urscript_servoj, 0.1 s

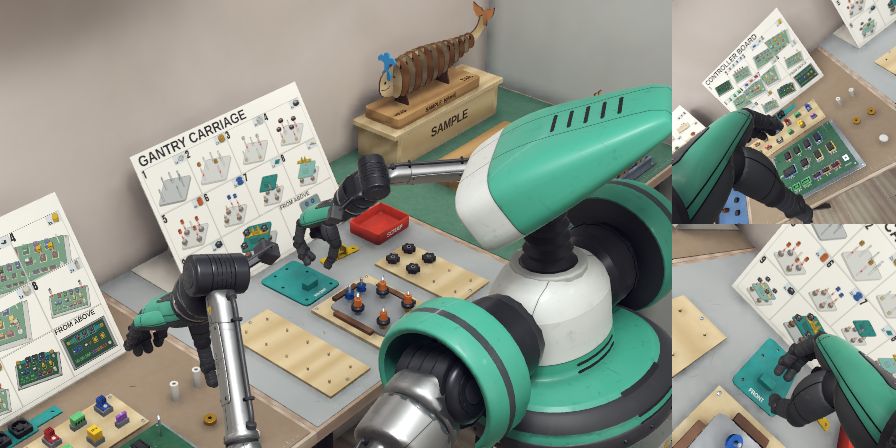R joints 86 44 -82 97 57 -63 45, 599 -124 917, 0 0 -100, 97 23 0, 23, tips 15 27 124, 24 65 125, 6 65 125, -10 40 65, -21 39 59. L joints -12 73 61 131 85 -98 25, 363 380 1116, 0 0 -100, -100 0 0, 96, tips 15 12 123, 21 -106 124, 4 -106 125, -13 -107 122, -28 -104 102. Torso joints 235. Base. Camera -591 1088 2065, 58 -61 -53, -73 -68 -1
servoj([1.5088, 0.7697, -1.4346, 1.6881, 0.9928, -1.0922, 0.7787]) # right
rq_move(194) # right
set_thumb([0.015, 0.027, 0.124]) # right
set_index([0.024, 0.065, 0.125]) # right
set_middle([0.006, 0.065, 0.125]) # right
set_ring([-0.010, 0.040, 0.065]) # right
set_little([-0.021, 0.039, 0.059]) # right
servoj([-0.2102, 1.2720, 1.0690, 2.2780, 1.4838, -1.7181, 0.4438]) # left
rq_move(0) # left
set_thumb([0.015, 0.012, 0.123]) # left
set_index([0.021, -0.106, 0.124]) # left
set_middle([0.004, -0.106, 0.125]) # left
set_ring([-0.013, -0.107, 0.122]) # left
set_little([-0.028, -0.104, 0.102]) # left
set_torso([0.235])
set_base([0.000, 0.000, 0.0000])

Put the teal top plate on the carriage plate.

servoj([1.5046, 0.7339, -1.4419, 1.6564, 0.9424, -1.1234, 0.8543]) # right
rq_move(190) # right
set_thumb([0.015, 0.027, 0.125]) # right
set_index([0.024, 0.067, 0.125]) # right
set_middle([0.006, 0.066, 0.125]) # right
set_ring([-0.010, 0.040, 0.066]) # right
set_little([-0.021, 0.039, 0.060]) # right
set_base([0.000, 0.000, 0.0001])
